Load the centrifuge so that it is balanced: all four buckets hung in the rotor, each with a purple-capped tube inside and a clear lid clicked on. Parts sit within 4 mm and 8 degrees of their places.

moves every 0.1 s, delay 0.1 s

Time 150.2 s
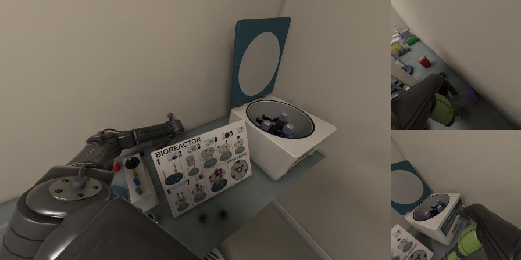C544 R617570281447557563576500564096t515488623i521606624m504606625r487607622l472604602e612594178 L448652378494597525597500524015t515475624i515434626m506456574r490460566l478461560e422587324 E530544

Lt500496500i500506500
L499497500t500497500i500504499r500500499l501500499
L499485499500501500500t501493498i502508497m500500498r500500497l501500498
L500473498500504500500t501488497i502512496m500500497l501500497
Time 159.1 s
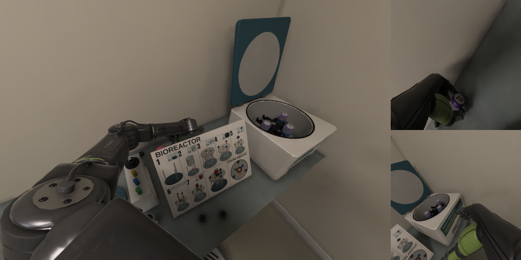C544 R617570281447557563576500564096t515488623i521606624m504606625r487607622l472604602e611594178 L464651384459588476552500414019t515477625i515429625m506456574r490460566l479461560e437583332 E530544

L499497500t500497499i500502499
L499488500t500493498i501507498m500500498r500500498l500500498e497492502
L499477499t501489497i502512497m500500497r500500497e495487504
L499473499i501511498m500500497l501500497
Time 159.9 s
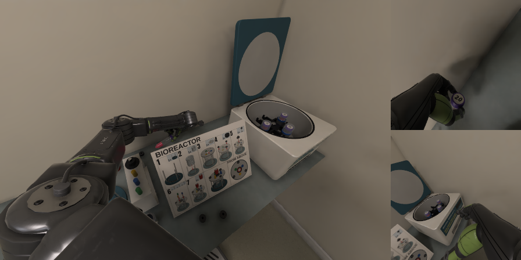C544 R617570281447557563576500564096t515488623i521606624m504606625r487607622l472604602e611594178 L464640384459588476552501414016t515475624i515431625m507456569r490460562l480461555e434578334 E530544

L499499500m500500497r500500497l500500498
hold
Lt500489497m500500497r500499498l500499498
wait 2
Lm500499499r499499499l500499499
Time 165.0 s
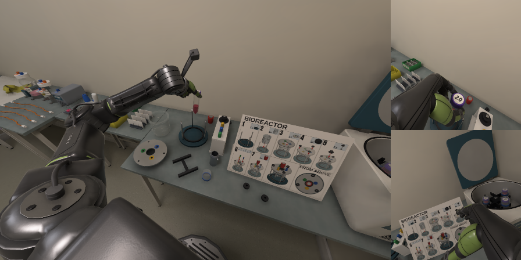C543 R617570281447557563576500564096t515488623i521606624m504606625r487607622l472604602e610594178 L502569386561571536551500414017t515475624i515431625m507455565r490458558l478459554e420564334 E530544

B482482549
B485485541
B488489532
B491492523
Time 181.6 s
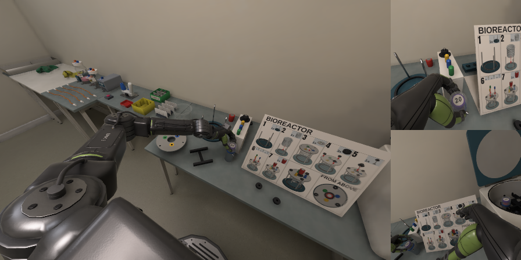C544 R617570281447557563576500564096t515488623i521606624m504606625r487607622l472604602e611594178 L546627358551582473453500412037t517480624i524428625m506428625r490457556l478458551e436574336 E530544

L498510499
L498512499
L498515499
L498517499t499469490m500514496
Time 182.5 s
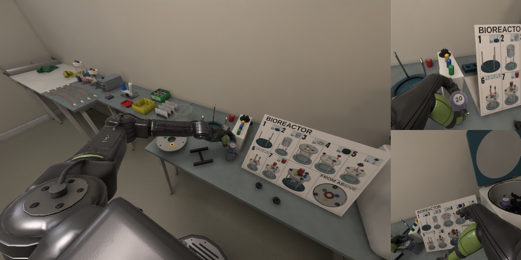C543 R617570281447557563576500564096t515488623i521606624m504606625r487607622l472604602e612594179 L547629359553581474453502412036t520480624i524429625m507429624r490457556l478458551e437576336 E530544

R471519511500487500500 L498485498t498474494i498512498m499511498
R459526514500481501500 L499465499499499501500t499477494i498511498m499511497
R452528513500478501500 L499446500500498499500t502478495i499510498e495476505
R447529510501478500500 L498439497500495500500t502480496m500511497e497472506
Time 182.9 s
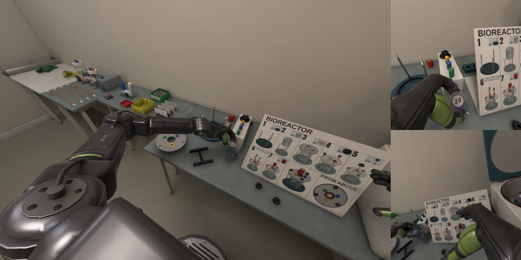C544 R605577284437557553564501576096t515488623i521606624m504606625r487607622l472604602e609597179 L546622358551582473454500411037t516480624i524428625m506428625r490457556l478458551e435573336 E530544

R446529509501479500500 L498435496500493500500i499510498m500510497e500474505
R446529510500480501500 L498435497500492500500t502481496i499509498e503473505
R446529510500481501500 L499435499500492500500
R445530508500481500500e490520522 L499437499500492500500
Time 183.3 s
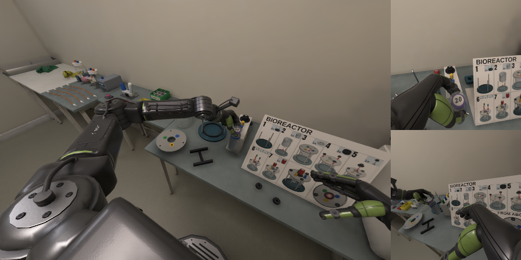C544 R582591288423556530537500593096t515488623i521606624m504606625r487607622l472604602e607603184 L546596358554582479463500407037t517481624i524428625m506428625r490457556l478458551e435561338 E530544

R443528507500481499500e487520523 L499438498500493500500t502482496
R442527504500482499500e486519523 L499449497500494500500
R442526502500484499500e484518522 L499461498500496500500t502482496m499509497
R442526502500484499500e482519524 L499479499500498500500
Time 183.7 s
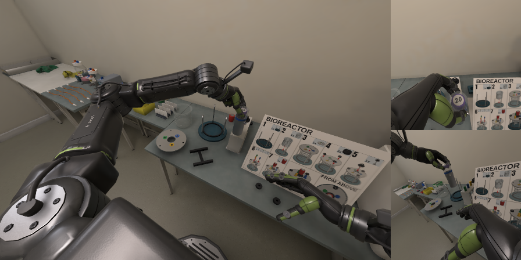C544 R558603290418556508510500600096t515488623i521606624m504606625r487607622l472604602e602611194 L546571358555582485474500404037t518481624i524428625m506428625r490457556l478458551e438550339 E530544

R444524502500485499500e481517525
R453520502500487499500e483514522
R465515502500490500500 L499499499500500500500
R481508501500495500500
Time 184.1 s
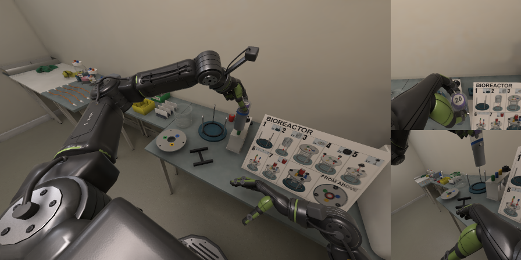C544 R537613290418557491489500599096t515488623i521606624m504606625r487607622l472604602e594619203 L546565358556582486475500403037t518481624i524428625m505429625r490457556l478458551e439547340 E530544

hold
hold
R501499498500500500500
L500499499
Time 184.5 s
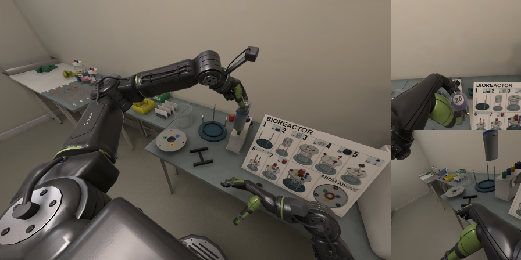C544 R530616290419557486483500598096t515488623i521606624m504606625r487607622l472604602e592620206 L546566358556582486475500403037t518481624i524428625m505429625r490457556l478458551e439547340 E530544

hold
Lt503482496
R500498499 L501498499
hold
hold
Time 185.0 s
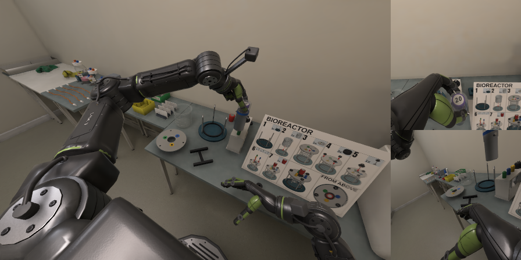C544 R530616290419557485482501598096t515488623i521606624m504606625r487607622l472604602e592620206 L546566358556582486475500403037t520481624i524428625m505429625r490457556l478458551e439548340 E530544

hold
B501498498
Lt500482496 B503492492
B506483484
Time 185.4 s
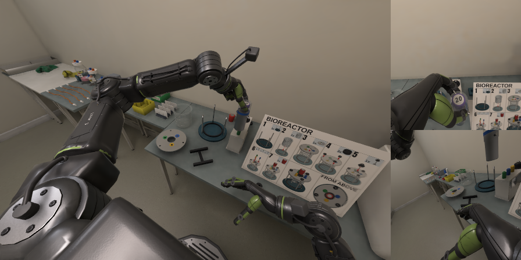C544 R530616290419557485482501598096t515488623i521606624m504606625r487607622l472604602e593620206 L547566358556582486475500403037t520481624i524428625m505429625r490457556l478458551e440547340 E530544

B509474476
B511466468
B513458460
B515451454
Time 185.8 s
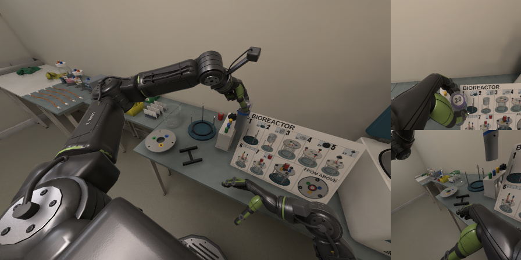C544 R531615290419557485482501598096t515488623i521606624m504606625r487607622l472604602e594620205 L548566358556582486475500403037t519481624i524428625m505429625r490457556l478458551e442547339 E530544

B517446449
B518441445
R500499498 B519437441
B520435439
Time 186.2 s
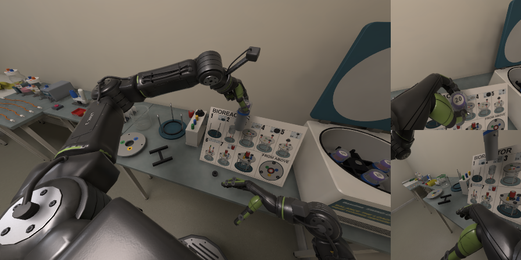C544 R530616290419557485482501598096t515488623i521606624m504606625r487607622l472604602e593620205 L547566358556582486475500403037t519481624i524428625m505429625r490457556l478458551e440547339 E530544

B520434438
B520434438
B519435439
B518438442
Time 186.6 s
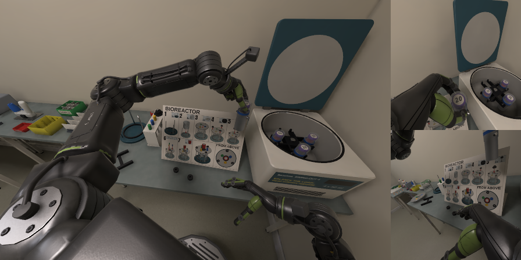C544 R530616289419557485482501598096t515488623i521606624m504606625r487607622l472604602e595620202 L546566357555582486475500403037t519481624i524428625m505429625r490457556l478458551e446547340 E530544

B517443446
B516448451
B515454456
B513461463
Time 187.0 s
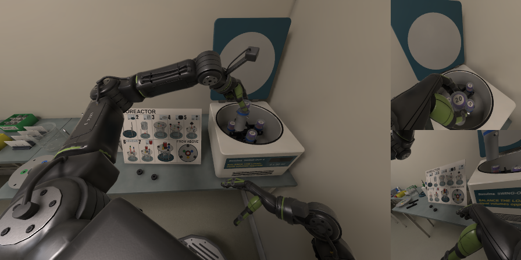C544 R529616290419557485482500598096t515488623i521606624m504606625r487607622l472604602e591620205 L546566357555582486475500403037t519481624i524428625m505429625r490457556l478458551e438547340 E530544

B510468470
B508477478
B505486486
B502494495
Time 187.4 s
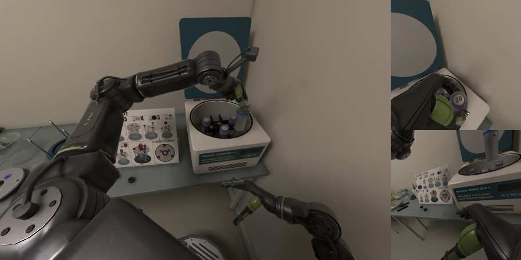C544 R529616290419557485482500598096t515488623i521606624m504606625r487607622l472604602e591620206 L546566358555582486476500403037t519481624i524428625m505429625r490457556l478458551e438547340 E530544

Lt499482496i498509498m501508497
hold
hold
hold
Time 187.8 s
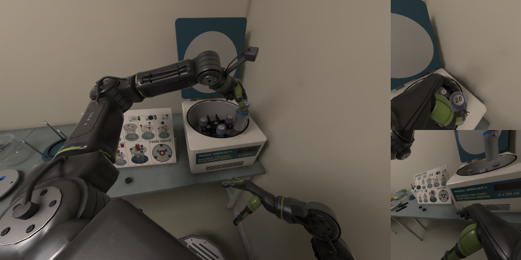C544 R530615290419557485482500598096t515488623i521606624m504606625r487607622l472604602e592620206 L546566358556582486476500403037t518481624i523428625m506429625r490457556l478458551e439547340 E530544

hold
hold
hold
Lt502482496m500509497
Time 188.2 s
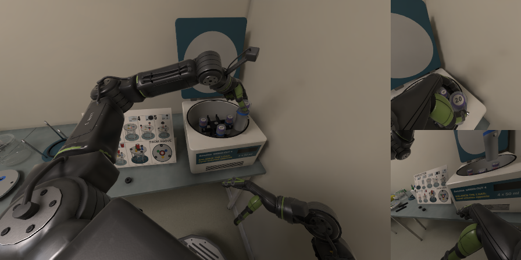C544 R530616290419557485482501598096t515488623i521606624m504606625r487607622l472604602e592620206 L546566358556582486475500403037t518481624i523428625m506428625r490457556l478458551e439547340 E530544

hold
hold
hold
L495497511500492500500
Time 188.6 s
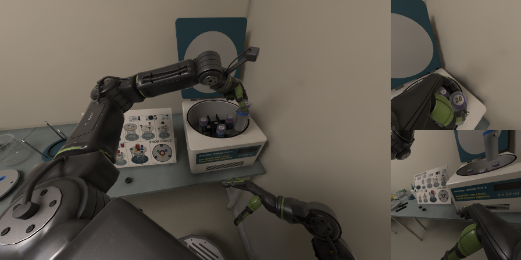C544 R530616290419557485482501598096t515488623i521606624m504606625r487607622l472604602e592620206 L547566358556582486475500403037t519481624i523428625m506429625r490457556l478458551e440547340 E530544

L489497525500484500500
L485499535500479500500
L483502541500475500500
L483505543500473500500
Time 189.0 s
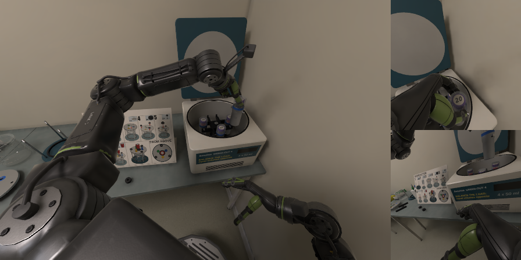C544 R530616290419557485482501598096t515488623i521606624m504606625r487607622l472604602e592620206 L543566368557582497495500400037t519481624i523428625m506429625r490457556l478458551e440547340 E530544

L484509543500473500500
L485512543500473500500e514499502
L485514543501473500500
L486515541501473500500
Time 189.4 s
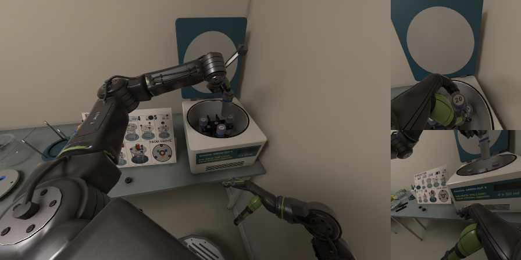C544 R530615290419557485482501598096t515488623i521606624m504606625r487607622l472604602e592620206 L535570388554582519534499406037t519481624i523428625m506429625r490457556l478458551e445547340 E530544

L488516540500473500500
L489518539500473500500
L490518538500475500500
L491515532500481500500
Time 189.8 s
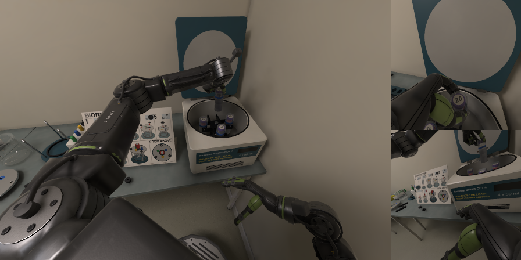C544 R530615290419557485482501598096t515488623i521606624m504606625r487607622l472604602e592620206 L529577407542582539569499427037t519481624i523428625m506429625r490457556l478458551e456549341 E530544

L492511524501487500500
L495506512
L498500502500498500500
hold
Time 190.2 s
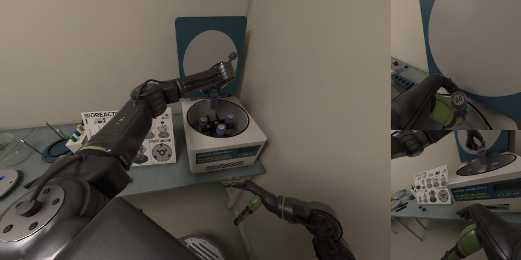C544 R530615290419557485482501598096t515488623i521606624m504606625r487607622l472604602e592620206 L525583418533582547582500443037t519481624i523428625m506429625r490457556l478458551e465551341 E530544

hold
hold
L500499499
hold
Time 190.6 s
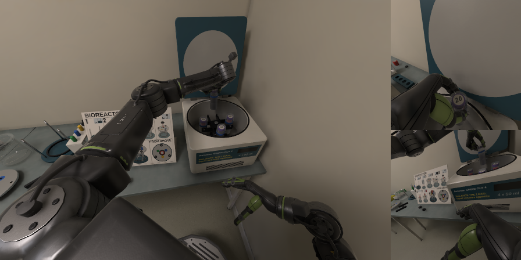C544 R530615290419557485482501598096t515488623i521606624m504606625r487607622l472604602e592620206 L525583418533582547582500443037t519481624i523428625m506429625r490457556l478458551e466551341 E530544

L498505497500500501500
L495515494500500503500e497506500
L495525490500500504500t500482496i500508498e496510500
L498529488e497513500
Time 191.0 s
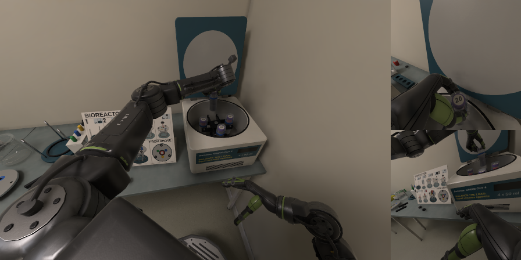C544 R530615290419557485482501598096t515488623i521606624m504606625r487607622l472604602e592620206 L525587418531583547582501443037t519481624i523428625m506429625r490457556l478458551e465553341 E530544

L501530486499500501500e497513499
L502527483
L503525483
L502524488
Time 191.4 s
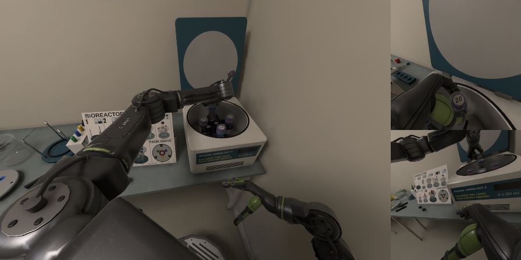C544 R530616290419557485482501598096t515488623i521606624m504606625r487607622l472604602e592620205 L525600412529584546582503443037t519481624i523428625m506429625r490457556l478458551e463558341 E530544

L501521493
L500518497
L499513499
hold
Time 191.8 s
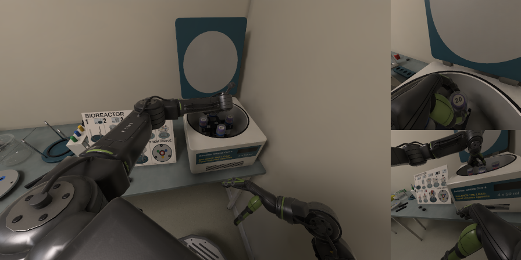C544 R530616290419557485482501598096t515488623i521606624m504606625r487607622l472604602e592620206 L525610409529584547582503443037t518481624i524428625m507428625r490457556l478458551e463564340 E530544

L499502498
hold
hold
Lt501483497i499508499m499509497
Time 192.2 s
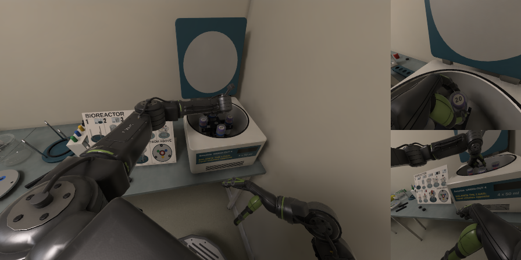C544 R530616290419557485482501598096t515488623i521606624m504606625r487607622l472604602e592620206 L525611409529583547582503443037t519481624i524428625m507429624r490457556l478458551e463565340 E530544

Lt501492499i499504500m500504499
L499501499t500501500i500499500m500499500
Lt500502500i500498500m500498500
Lt500504500i500496500m500496500
Lt498509500i500490500m500489500r500502502l500501502
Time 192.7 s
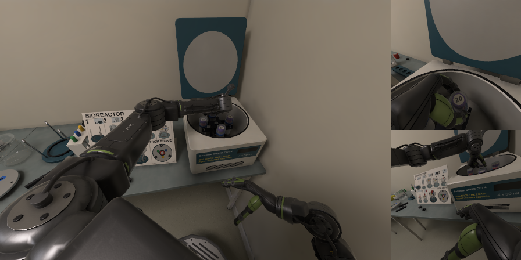C544 R530616290419557485482501598096t515488623i521606624m504606625r487607622l472604602e592620206 L525611409529584546582503443042t519483624i524426625m507427625r490457556l478458551e463565340 E530544

Lt497509500r500501504
L500498498t497505500r500502507l501502505
Lt498501500m500498501l501503504
Lt499499500r500500504l501502505
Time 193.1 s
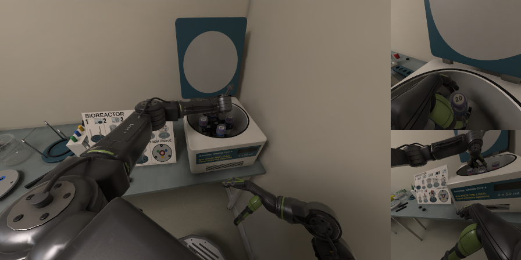C544 R530615290419557485482501598096t515488623i521606624m504606625r487607622l472604602e592620206 L525612409529584546582503443060t516491624i524417625m507416625r490459561l478460555e463565340 E530544

Lt499499500r500500502l501501504
L500498499r500500502l501500502
Ll500500502
Lr500500501
L499498498r500501501
hold
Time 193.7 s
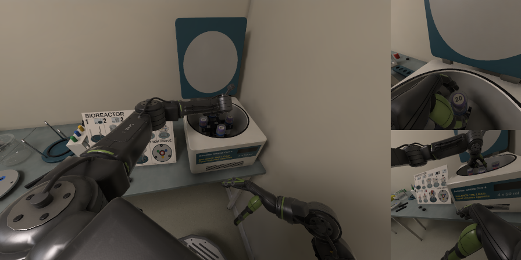C544 R530616290419557485482501598096t515488623i521606624m504606625r487607622l472604602e592620206 L525611409529584546582503443059t515490624i524417625m507416626r490459565l478461560e464565340 E530544

hold
L499482498t500509500i500491500m499491500
L497465495e495483503
L493455485e485478503
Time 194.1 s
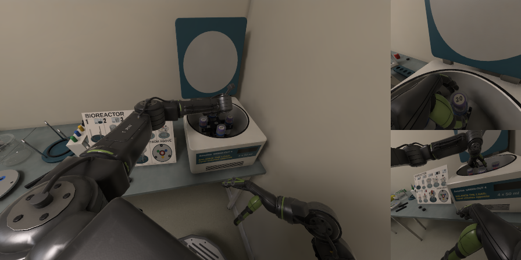C544 R530616290419557485482501598096t515488623i521606624m504606625r487607622l472604602e592620206 L525609408529584546582503443062t515492625i524415625m507414626r490460566l478461560e463564340 E530544

L487454473e481480503
L483456465e475483501
Re499497499 L482461462e477484500
L484469468
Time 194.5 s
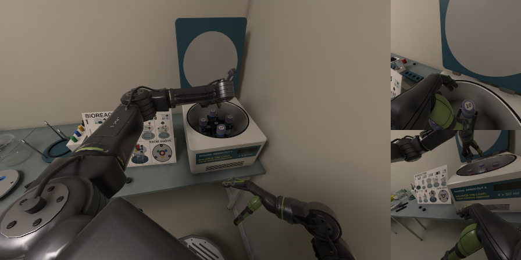C544 R530616290419557485482501598096t515488623i521606624m504606625r487607622l472604602e592620205 L521590399529584547582503443076t515499624i524408625m506407626r490460566l478461560e454556341 E530544

L488479475
L494488486
hold
L500499499
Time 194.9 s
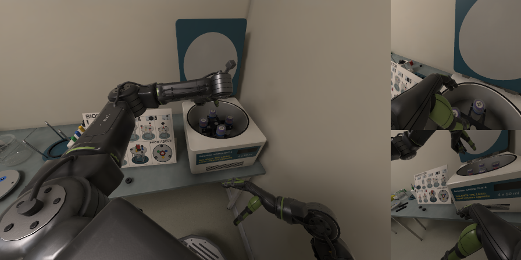C544 R530616290419557485482501598096t515488623i521606624m504606625r487607622l472604602e592620206 L516581388530583547582503443077t515499624i524408625m506407626r490460566l478461560e449552341 E530544

hold
hold
hold
hold
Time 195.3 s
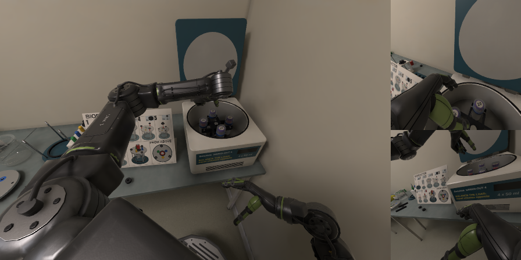C544 R530616290419557485482501598096t515488623i521606624m504606625r487607622l472604602e592620205 L516581388529584546582503443077t515499624i524408625m506407626r490460566l478461560e449552341 E530544

hold
hold
hold
hold
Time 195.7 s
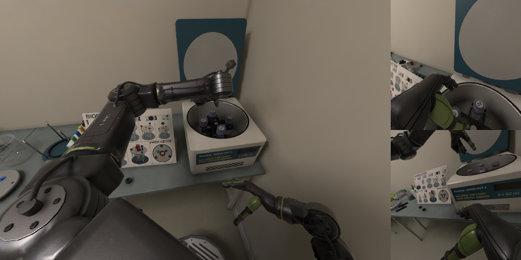C544 R530616290419557485482501598096t515488623i521606624m504606625r487607622l472604602e592620205 L516581388529584546582503443077t515499624i524408625m506407626r490460566l478461560e449552341 E530544

done
